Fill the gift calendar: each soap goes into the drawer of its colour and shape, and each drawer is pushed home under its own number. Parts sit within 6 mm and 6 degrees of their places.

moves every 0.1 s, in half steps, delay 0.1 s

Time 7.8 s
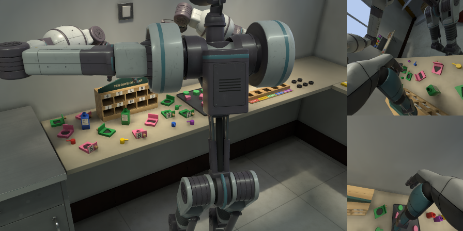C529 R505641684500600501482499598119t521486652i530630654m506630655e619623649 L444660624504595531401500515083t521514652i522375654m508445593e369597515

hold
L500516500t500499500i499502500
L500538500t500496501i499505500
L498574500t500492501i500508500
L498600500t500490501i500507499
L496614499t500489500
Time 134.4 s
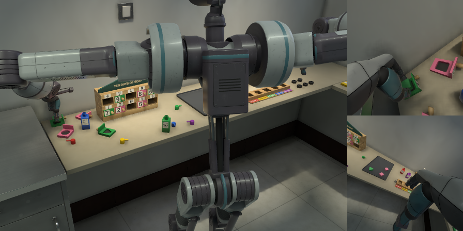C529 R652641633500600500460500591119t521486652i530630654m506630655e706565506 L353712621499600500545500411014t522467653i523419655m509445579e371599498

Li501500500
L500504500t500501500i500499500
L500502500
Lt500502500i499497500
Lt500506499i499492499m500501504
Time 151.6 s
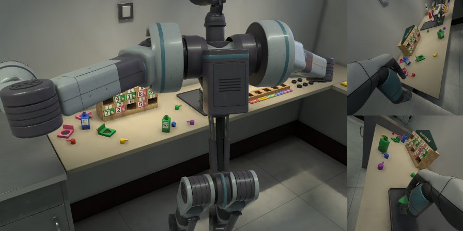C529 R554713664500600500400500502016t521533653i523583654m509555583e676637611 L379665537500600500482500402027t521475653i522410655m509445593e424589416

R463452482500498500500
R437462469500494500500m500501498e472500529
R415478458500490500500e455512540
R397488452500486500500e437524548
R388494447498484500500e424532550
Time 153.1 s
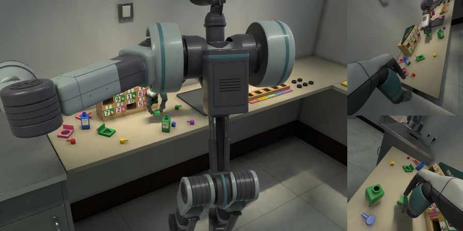C529 R480704628500600499407500464016t521533653i523583654m509556579e619650638 L379665537500600500482500402027t521475653i522410655m509445593e424589416

R387498444502480502500
R387500444502480502500e377504503
R386498446500482502500
R386498446500482502500
R387502444500482500500
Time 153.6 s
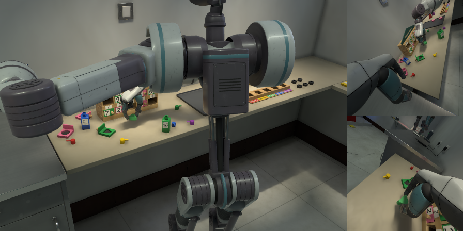C529 R450703613500600499414500448016t521533653i523583654m509556579e586653640 L379665537500600500482500402027t521475653i522410655m509445593e424589416

R389502445502484500500
R398502451502490502500e393494474
R415506458502494502500
R446508475
R474512487
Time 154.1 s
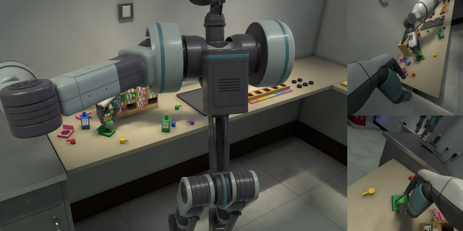C529 R424704600501600500421501439016t521533653i523583654m509556579e556652633 L378665537500600500482500402027t521475653i522410655m509445593e424589416

R493508496
hold
hold
hold
hold
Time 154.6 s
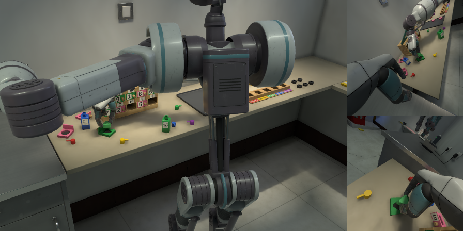C529 R422706599500600500421500439016t521533653i523583654m509556579e552653632 L379665537500600500482500402027t521475653i522410655m509445593e424589416

R502514502500502500500
R501526504498504500500
R502532502
R500530502t502512497i501488497
R500526500t501504499i501496499
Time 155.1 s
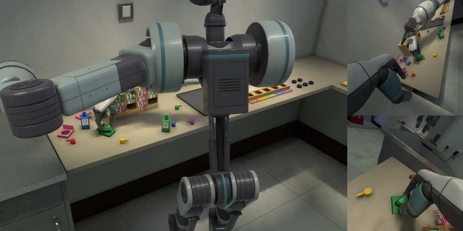C529 R423711600500600499419500441016t521533653i523583654m509556579e553655630 L379665537500600500482500402027t521475653i522410655m509445593e424589416

R500518500t500499500i500501500
R500508500
Rt500499500i500501500
hold
Rt500497500i500503500
Rt500496500i499504500
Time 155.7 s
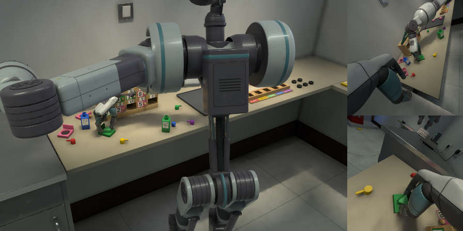C529 R423714600500600499419500441020t521531653i523586655m509556579e553657629 L379665537500600500482500402027t521475653i522410655m509445593e424589416

hold
Rm500499506
R500492500t500498500m500500507
R500476500m500500507
R500466500505494505500t500496500i499503500m500500507
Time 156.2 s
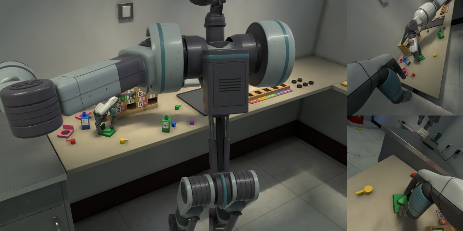C529 R423714600500600499419500441025t521527653i522589655m509555583e553657629 L379665537500600500482500402027t521475653i522410655m509445593e424589416

R500468500516480513500t500493501i499507500m500500503e505476517
R498480500526466522500t500490501i499510500m500500503
R493492503529458528500t501490500i500510500m500500503
R489500506528454534500t500493500m500499504
R488502508527452538500
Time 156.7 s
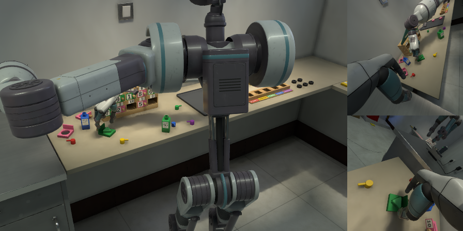C529 R421707600484598514434500425039t521518654i521599655m509555590e555653632 L379665537500600500482500402027t521475653i522410655m509445593e424589416

R488502510521458535500
R490504510515470526500
R491502506507484516500
R495502503503494507500
hold
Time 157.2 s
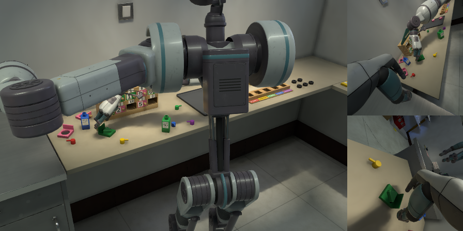C529 R417707603455587520461500408044t521514653i522602655m509554593e559657632 L379665537500600500482500402027t521475653i522410655m509445593e424589416

R500500500
hold
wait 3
R500512500
R500524500
R498538498
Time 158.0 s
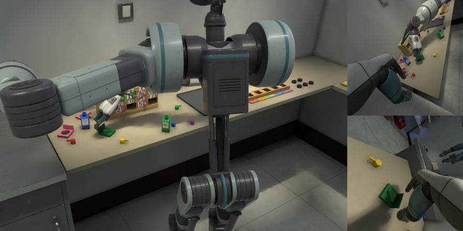C529 R417708603454587520461500408044t521514653i522602655m509554593e559657632 L379665537500600500482500402027t521475653i522410655m509445593e424589416

R498540498500498500500t501504500i500498500e498514491
R500536498t501508500i500495500e499512494
R500524500t500510500i500492500e501508494
R500512500t499511500i500490500
Rt500499500i500499500
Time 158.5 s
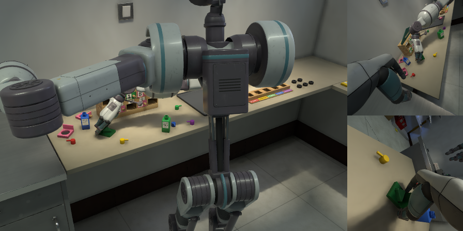C529 R417717603454587519462500408036t522520653i522598655m509554593e559661629 L379665537500600500482500402027t521475653i522410655m509445593e424589416

Rt501506499i501493499m500500499
Rt502517497i502482497m500500496
Rt503528494i504473494
Rm500500496
Rt503529493i504472494m500500496
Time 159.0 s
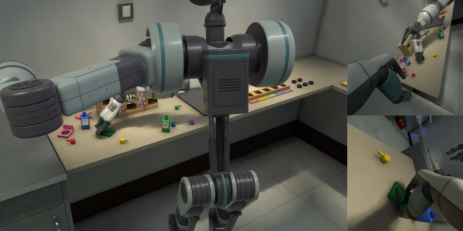C529 R417717603454587519462500408030t521523653i522593654m509554589e559661629 L379665537500600500482500402027t521475653i522410655m509445593e424589416

Rm500500496
Rm500500496
Rm500500496
R500498500
R500482500m500500496
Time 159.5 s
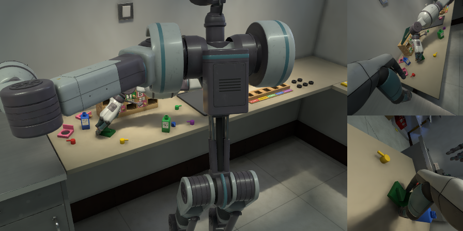C529 R417717603454587519462500408030t521524653i521594654m509554583e559661629 L379665537500600500482500402027t521475653i522410655m509445593e424589416

R501466496
R507458485500494500500
R514464470500486500500m500501498
R525478450500478500500
R529492437498476500500e504500503
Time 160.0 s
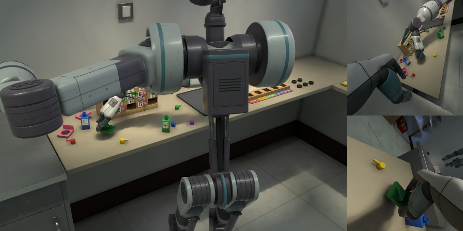C529 R419709597452586515470500405030t522524653i521594654m509555579e560658631 L379665537500600500482500402027t521475653i522410655m509445593e424589416

R525508450498482500500
R512514472500490500500
R504514489
hold
hold
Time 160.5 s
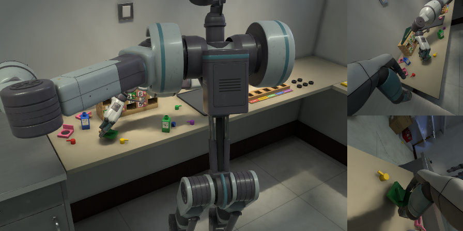C529 R423711589451586511479500402030t522524653i521594654m509555579e561660631 L379665537500600500482500402027t521475653i522410655m509445593e424589416

hold
R500514502499500496500
R500528502498502491500t501521496i503478496
R500532502498502491500t500507499i501492499
R500522502t500499500i500501500
R500510500498500498500
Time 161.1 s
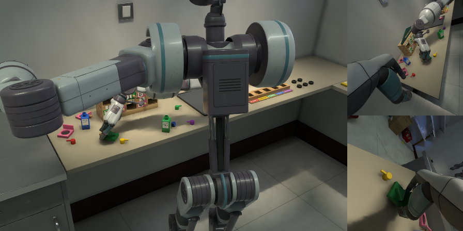C529 R423716589455589510478500403031t521524653i521594654m509555579e559661629 L379665537500600500482500402027t521475653i522410655m509445593e424589416

Ri500501500
Rt500499500
Rt500498500i500502500
Rt500492500i500507500m500499504
Rt500491500i500509500m500498508
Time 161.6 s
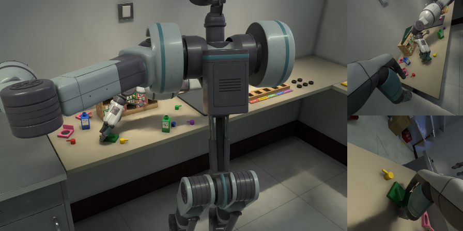C529 R423717589456589510478499403035t521521653i521597655m509555579e559661629 L379665537500600500482500402027t521475653i522410655m509445593e424589416

Rt500494500i500505500m500498509
Ri500501500m500500508
R500490500i500498500m500501506 L505506505500502500500t500503500i499497500
R500476500m500501505 L515516515500506500500t500506500i499494500
R511452504 L527528526502522502500t500510500i499490500
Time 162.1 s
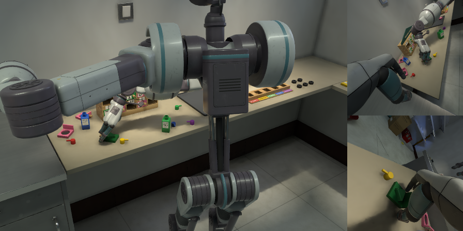C529 R423716589456589510478499403045t521513653i521603655m509554590e559661629 L379665537500600500481500402027t521475653i522409655m509445593e424589416

R531432506500502500500e528464532 L536536536501544504500t501509500i500491500
R563424513500506498500 L537538536501562504500
R590430518499510496500 L534536535501570504500
R610442521497514495500 L532534531504572503500e435532556
R618450520497520495500 L532530531504572503500t500501500e437530559
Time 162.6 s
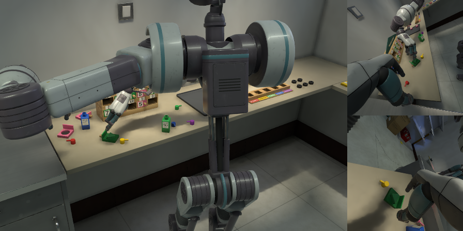C529 R435700592457590512474500404045t521513653i521602655m509554593e570653637 L387674545497600502443500418043t522485653i521399655m509445593e412595425

R622458521497526493500 L531530529504572503500e435520566
R622464521496532491500 L531532529502572502500e431508576
R622466523496534491500 L530534531502572502500e433506578
R622468523494534491500 L530532533504572501500e436506581
R621468525493534493500 L530532531504572501500
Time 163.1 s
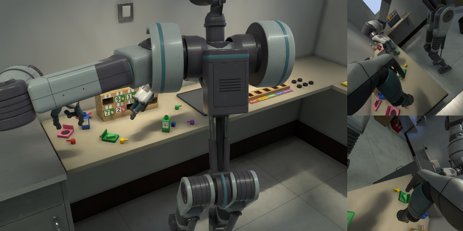C529 R469688598467592520448500414045t521513653i521602655m509554593e608646642 L396683554498600508403500476044t522486653i521398655m509445593e392600446

R621470527493534493500 L530532531504572501500
R618468532493534493500 L530530531504572499500
R615470536493534493500 L528530530502572498500e449498600
R609468545493534493500e621460466 L528528534502572498500
R608470553493534493500e621452457 L529528537504572499500
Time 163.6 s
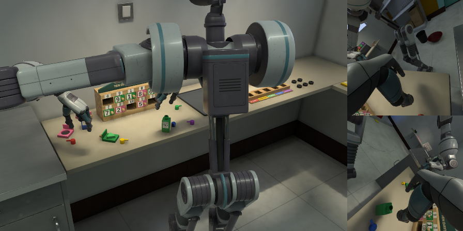C529 R501680606479595523425499434045t521513653i521602655m509554593e642640635 L404692562505599512409500541044t522486653i521398655m509445593e378599471

R608466563493534493500e621442449 L531522539505572497500
R613474566491534494500e620450441 L529524537503572496500
R618468571491534494500e620442433 L528516542503572496500
R624468570491534494500e618438420 L528516544501572496500
R631466568493534496500e617432406 L525516546501572496500
